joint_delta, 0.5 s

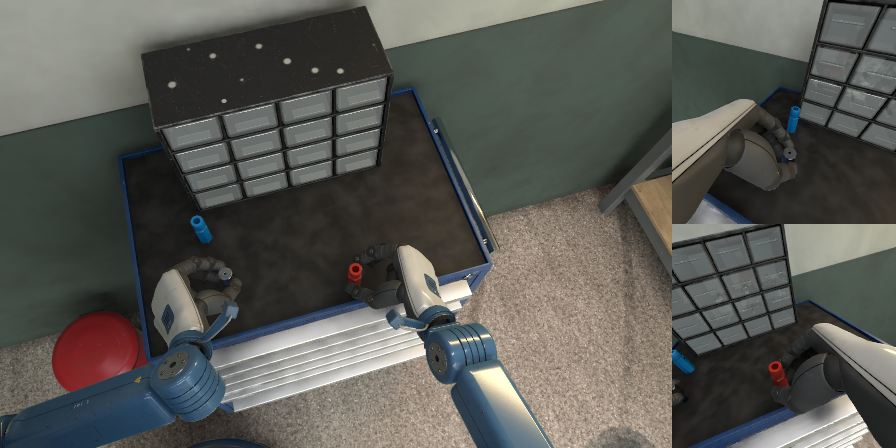R joints 61 31 -94 93 79 -18 41, 649 126 998, -35 63 -70, 88 48 0, 17, tips 21 45 176, 34 82 178, 9 84 177, -14 57 90, -30 56 81. L joints -19 13 -26 133 -52 -102 129, 463 297 1004, 65 14 -75, 20 -98 0, 20, tips 21 -44 177, 34 -86 178, 9 -84 178, -14 -57 93, -30 -56 84. Torso joints 604. Camera 380 -92 1968, 29 30 -91, 72 -69 0

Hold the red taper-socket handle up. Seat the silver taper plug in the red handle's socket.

R515498500499554488453485t504538485i496479492m499481492r500501493l500502495 L490501512523510526464483t503470490i498515495m499512495r500500492l501499493 T501
